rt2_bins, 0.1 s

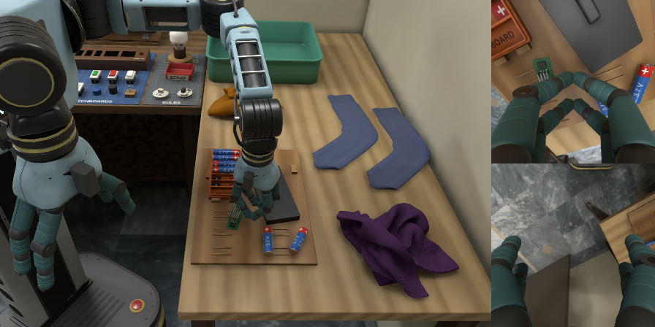R 447 -164 294, 0 0 -100, 0 100 0, 112, tips 19 -66 131, 19 66 131, -19 66 131, -19 -66 131. L 510 180 61, 0 0 -100, 100 10 0, 0, tips 19 6 131, 19 -6 132, -19 -6 131, -19 7 131. Base. Camera 775 -356 691, -36 67 -65, 87 50 3

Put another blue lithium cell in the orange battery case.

0 128 128 128 128 128 128 0 128 128 128 128 128 128 128 128 128 128 128 128 134 124 130 128 128 143 255 128 130 129 128 126 129 128 125 129 128 130 129 128 128 128
